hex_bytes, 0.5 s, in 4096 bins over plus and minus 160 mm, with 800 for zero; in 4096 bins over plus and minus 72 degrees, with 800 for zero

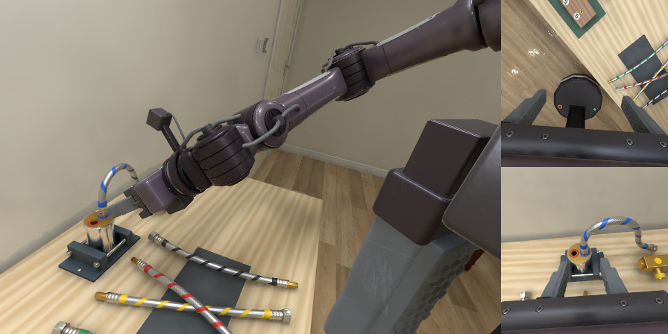R -164 281 361, -73 64 23, 30 0 96, 45. L 76 92 -10, 0 100 0, -46 0 89, 110. Camera 413, 7 45 89, 99 -16 0

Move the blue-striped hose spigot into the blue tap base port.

7A37FD61E8008008009798007FF800800800800000
